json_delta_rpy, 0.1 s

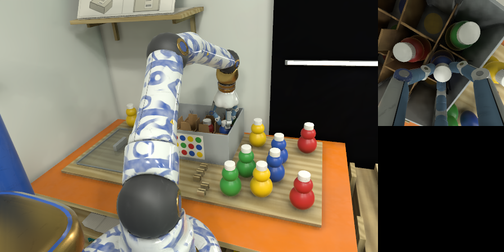R 674 55 126, 16 12 -98, 1 -99 -12, 26, tips 0 -19 147, 21 12 147, -16 10 147. Base. Camera -252 -242 617, 80 39 -45, 39 -92 -9

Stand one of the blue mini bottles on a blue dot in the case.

{"arm": {"grip": 0.08, "thumb": {"thumb_x": -0.5, "thumb_y": -2.0, "thumb_z": 0.8}, "index": {"index_x": 3.5, "index_y": 2.4, "index_z": 2.0}, "middle": {"middle_x": -2.7, "middle_y": 1.4, "middle_z": 1.6}}}
